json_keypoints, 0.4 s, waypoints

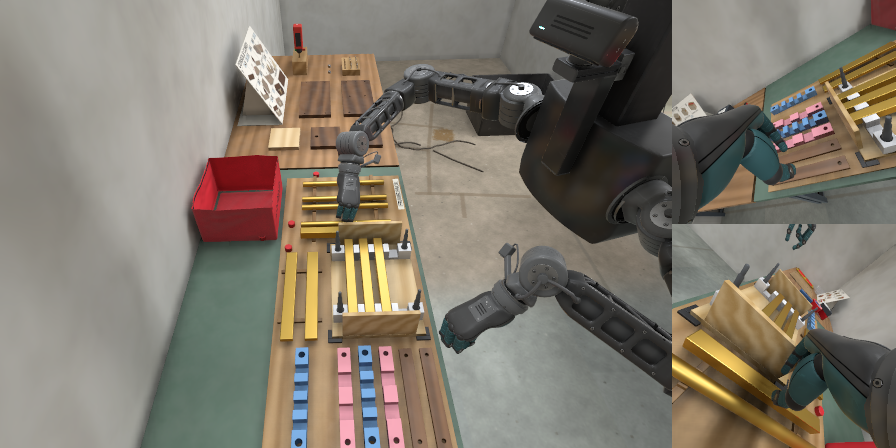R 550 -218 861, 20 4 -98, 26 96 9, 16, tips 15 25 124, 15 69 125, 7 44 74, -10 40 66. L 476 275 970, 0 0 -100, -100 0 0, 12, tips 15 -28 124, 15 -66 125, 6 -44 74, -10 -40 66. Base. Camera 811 599 1698, -19 -68 -70, -96 28 -1
{"right": {"points": [526.9, -222.6, 978.6, 545.6, -235.4, 859.3, 555.0, -200.5, 862.6], "thumb": [14.9, 25.0, 124.0], "index": [14.8, 68.9, 125.3], "middle": [6.7, 43.8, 73.8], "ring": [-9.8, 40.2, 66.2]}, "left": {"points": [475.7, 274.4, 1090.5, 460.3, 274.7, 970.4, 492.2, 274.8, 970.6], "thumb": [15.1, -28.0, 124.1], "index": [15.2, -66.0, 125.5], "middle": [6.2, -43.7, 74.2], "ring": [-10.0, -40.2, 65.9]}, "base": [0.0, 0.0, 0.000]}

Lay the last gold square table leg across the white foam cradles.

{"right": {"points": [526.1, -223.6, 942.7, 544.6, -236.7, 823.4, 554.1, -201.6, 826.7], "thumb": [15.0, 24.8, 124.0], "index": [14.7, 68.8, 125.3], "middle": [6.6, 43.9, 74.1], "ring": [-9.8, 39.8, 66.3]}, "left": {"points": [475.8, 274.4, 1090.7, 460.4, 274.6, 970.6, 492.4, 274.7, 970.8], "thumb": [15.2, -27.8, 124.2], "index": [14.7, -64.8, 125.3], "middle": [6.0, -43.3, 73.9], "ring": [-9.9, -40.2, 66.0]}}
